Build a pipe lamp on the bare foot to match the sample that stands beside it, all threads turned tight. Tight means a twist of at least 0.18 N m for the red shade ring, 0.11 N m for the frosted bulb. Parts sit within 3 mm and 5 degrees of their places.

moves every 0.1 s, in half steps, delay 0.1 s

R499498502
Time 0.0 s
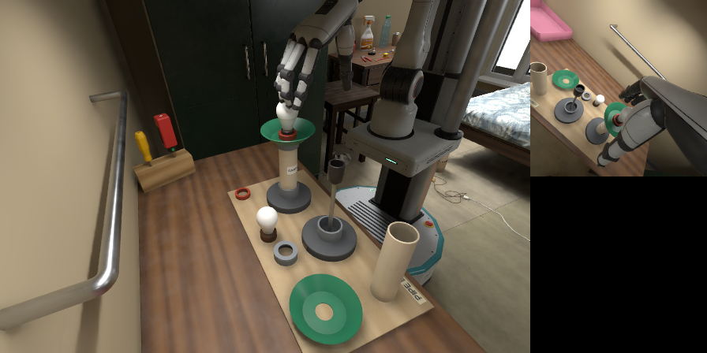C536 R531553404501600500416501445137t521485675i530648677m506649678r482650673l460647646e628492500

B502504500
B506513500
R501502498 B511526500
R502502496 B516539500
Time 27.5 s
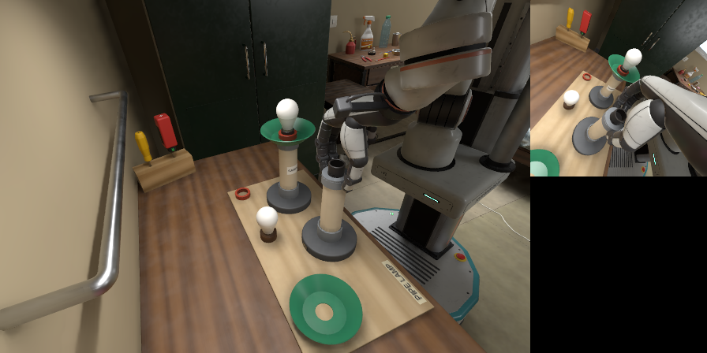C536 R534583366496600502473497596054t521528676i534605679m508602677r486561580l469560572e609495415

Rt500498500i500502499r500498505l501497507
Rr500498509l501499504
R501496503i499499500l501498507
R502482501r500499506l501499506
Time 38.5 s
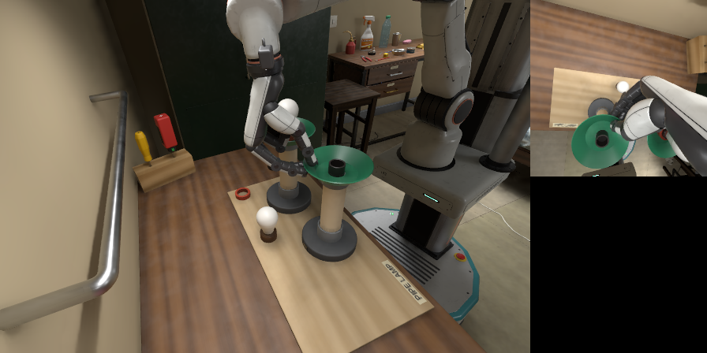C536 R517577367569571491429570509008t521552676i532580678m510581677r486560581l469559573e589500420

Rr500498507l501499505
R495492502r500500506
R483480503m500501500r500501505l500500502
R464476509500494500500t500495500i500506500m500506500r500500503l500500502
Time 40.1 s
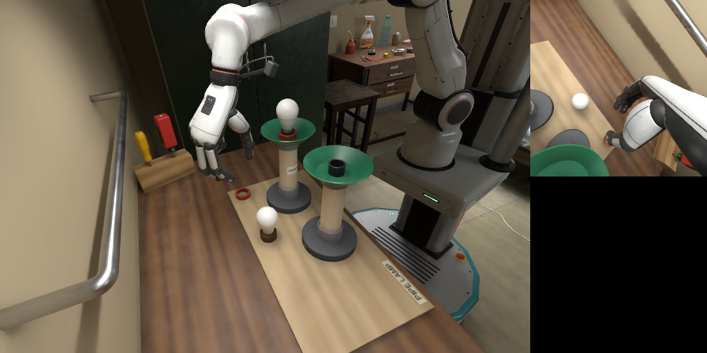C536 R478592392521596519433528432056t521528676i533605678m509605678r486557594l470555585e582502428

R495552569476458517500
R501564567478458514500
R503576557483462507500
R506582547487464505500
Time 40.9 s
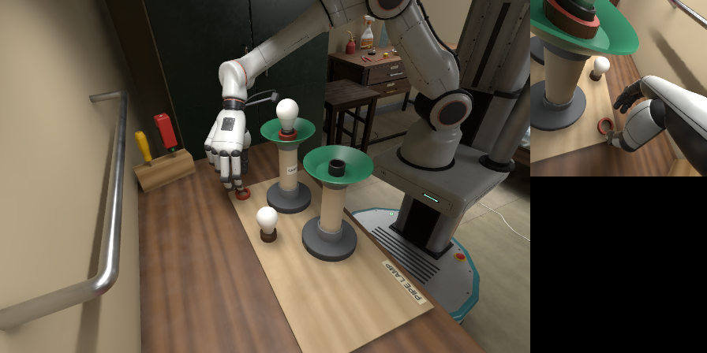C536 R475617413501600500476500403056t521528676i533605678m509605678r486557594l470555585e571509441

hold
R502498501
hold
hold
R502512501
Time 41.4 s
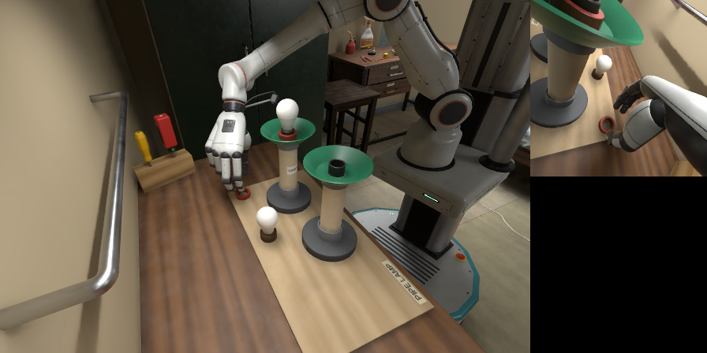C536 R476618413501600500477500403056t521528676i533605678m509605678r486557594l470555585e571510441

R502526501
R502540501
R502544501
R504540502
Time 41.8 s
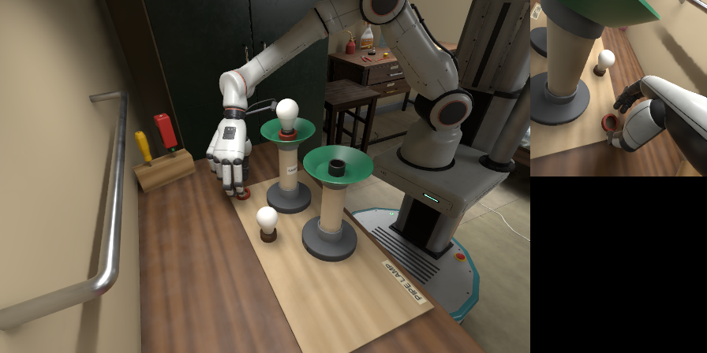C536 R476625413501600500477500403056t521528676i533605678m509605678r486557594l470555585e569511441

R502524501
R503510499
hold
hold
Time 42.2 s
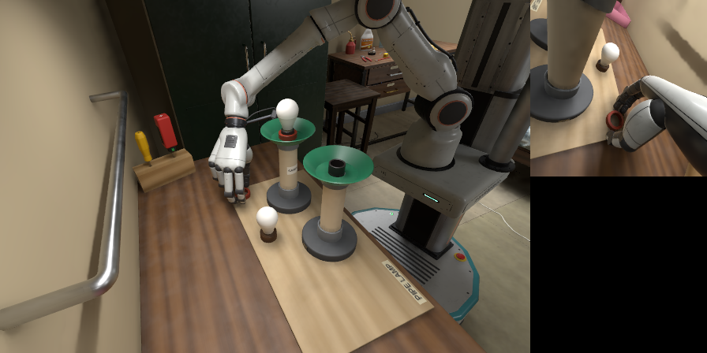C536 R476630413501600500477500403056t521528676i533605678m509605678r486557594l470555585e566513442

hold
R502498501
hold
Rt500506500i500495500m500495500
Rt500511500i500490500m500489500
Rt500512500i500489500m500488500
Rt500502500i500499500m500499500r500500499
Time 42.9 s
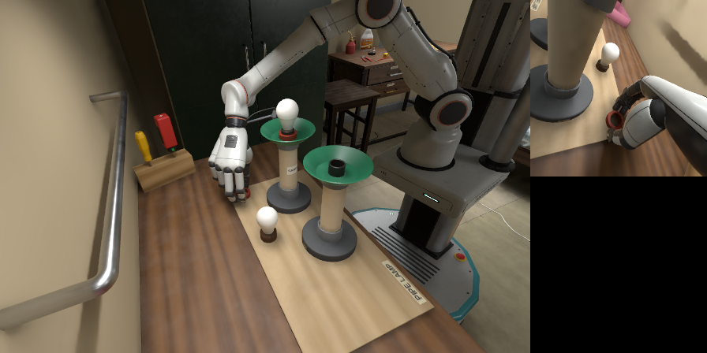C536 R476630413501600500477500403042t522534677i533598678m509598678r486557594l470555585e566513442

Rt501517496i499495498m500495497r500500497l500501497
Rt503532490i498487496m499488494r500500496l501500496
Rt504539487i498481495m499482493r500500496l501501496
Rt503537487r500500496l501501496
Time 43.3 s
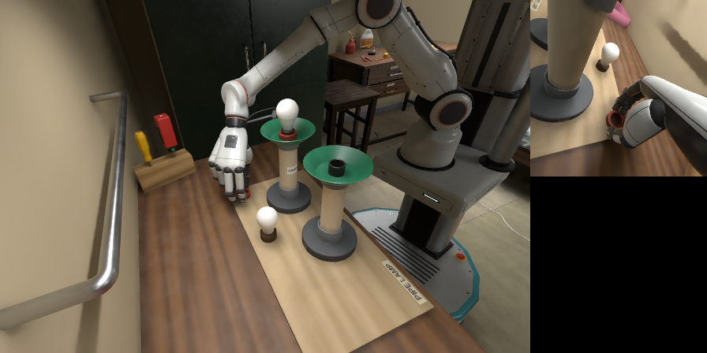C536 R476630413501600500477500403039t522538676i533598678m508598677r486557591l470556582e566513442

R503490499t503538487i498478494m500480493r500500496l501501496
R503478499r500500496l500501497
R505456489500496500500r499501496l500501497
R510432476500488500500t503539486i497480494r499501496l500501497
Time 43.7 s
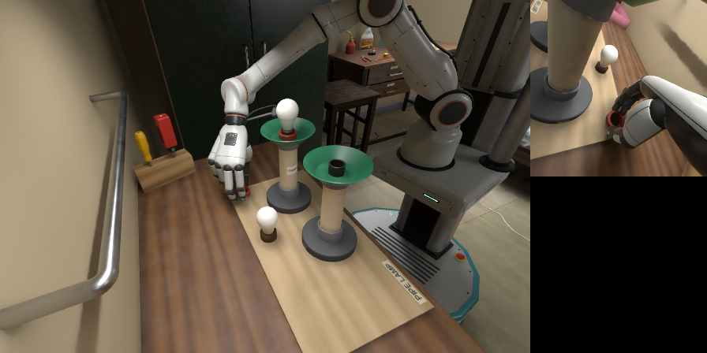C536 R476627413501600500477500403038t522537676i534597678m509597677r486557586l470557577e567513441

R514412458500478500500
R517406446501472498500r500501497l500501497
R520402436501468498500
R523404435499468497500r500502498l500501498
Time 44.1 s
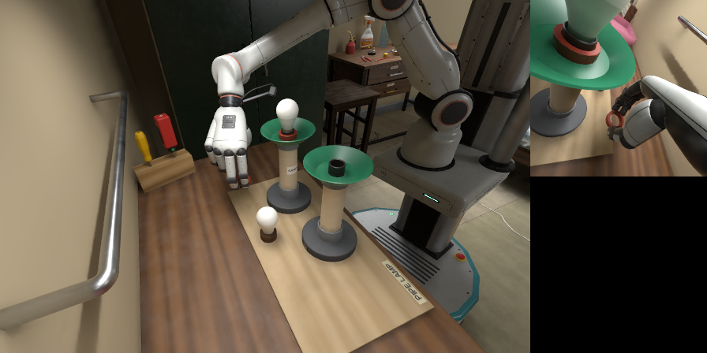C536 R479609403501600500494500400038t522538676i534597678m509597677r486558581l469559573e572509438

R529406436499468497500
R538406436499468497500
R546410438499470497500r499502499
R555412438499470497500
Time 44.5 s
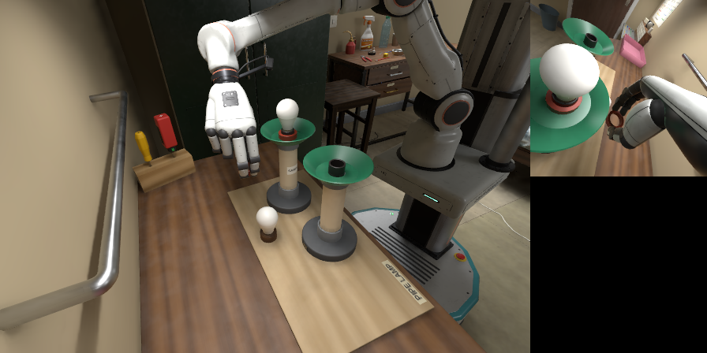C536 R485589390500600500518500402038t522538676i534597678m509597677r486560580l469559572e574507433

R563418444501470498500
R574420449501470498500
R584428456499472497500
R593440461499472497500
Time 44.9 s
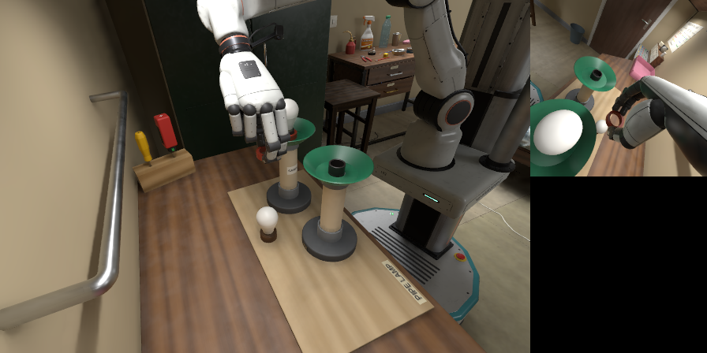C536 R499571378499600501540501408038t522538676i534597678m509597677r485561579l469559572e581503429

R602452461500472496500
R603466462500472496500
R595476464500476496500
R584482470500480496500
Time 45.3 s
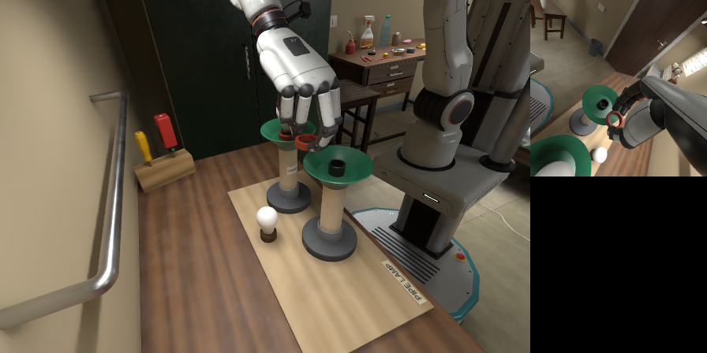C536 R521562370500600500558501418038t522538676i534597678m509597677r485561579l469559572e593497427

R564486478500484496500
R540492486499488497500
R521496494
R510498498
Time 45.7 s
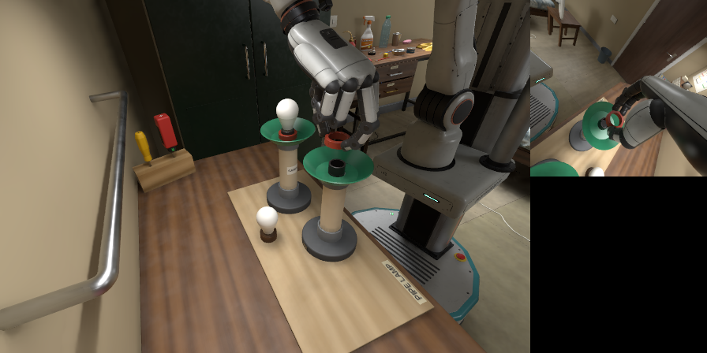C536 R532560365500600500566500425038t522538676i534597678m509597677r485561579l469559572e601495427

hold
R502498501501500498500
hold
hold
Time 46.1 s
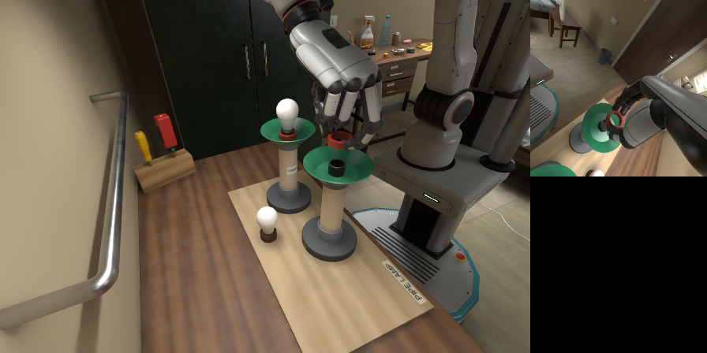C536 R533560365501600501566500425038t522538676i534597678m509597677r485561579l469559572e601495427

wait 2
R503508499505500504500
R505518498512500508500
R510530494518500513500
R508538493522500515500
